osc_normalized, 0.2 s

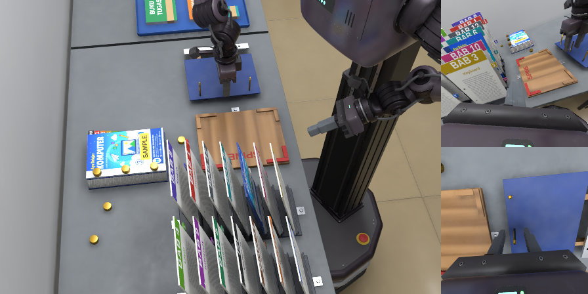R 212 -281 51, 0 0 -100, -46 -89 0, 40. L 183 55 173, 75 -43 -51, -63 -69 -36, 0. Base. Camera 852 582 1252, -34 -47 -82, -81 58 0

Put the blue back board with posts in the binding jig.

[0.000, 0.000, 0.000, 0.000, 0.000, 0.000, 1.00, 0.000, 0.000, 0.000, 0.000, 0.000, 0.000, 1.00, 0.000, 0.000, 0.000]
